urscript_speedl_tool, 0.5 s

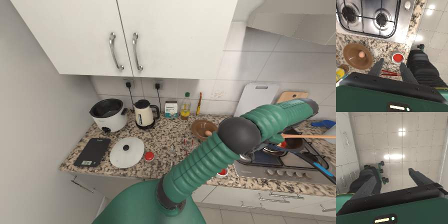R 351 440 -519, 0 100 0, 9 0 -100, 110. L 414 507 314, -18 98 7, -16 4 -99, 54. Base. Head 85 42. Camera 768, 0 67 74, 100 0 0

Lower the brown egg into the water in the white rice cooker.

speedl(in_tool([0.000, -0.001, 0.000, 0.00, 0.00, 0.00]), a=5) # right
rq_move(0) # right
speedl(in_tool([-0.072, -0.214, 0.176, 0.11, -0.32, 0.45]), a=5) # left
rq_move(129) # left
set_base([0.000, 0.000, 0.000])
set_head([0.00, 0.00])
